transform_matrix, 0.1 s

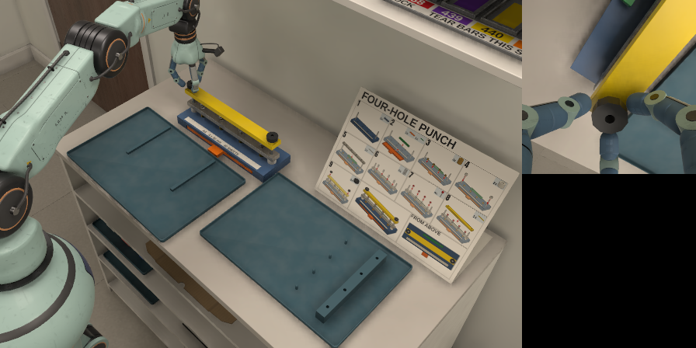R 655 244 132, 1 -1 -100, -99 -10 -1, 36, tips 0 -26 146, 22 13 146, -22 13 147. Base. Camera -128 -815 1125, 49 48 -73, 70 -71 0
matrix: 0.102 -0.995 0.007 0.655 -0.995 -0.102 -0.009 0.244 0.010 -0.006 -1.000 0.132; gripper: 0.036; thumb: 0.000 -0.026 0.146; index: 0.022 0.013 0.146; middle: -0.022 0.013 0.147
base: 0.000 0.000 0.000

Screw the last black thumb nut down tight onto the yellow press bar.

matrix: 0.096 -0.995 0.007 0.655 -0.995 -0.097 -0.010 0.243 0.010 -0.006 -1.000 0.132; thumb: 0.000 -0.025 0.146; index: 0.023 0.012 0.147; middle: -0.022 0.014 0.147
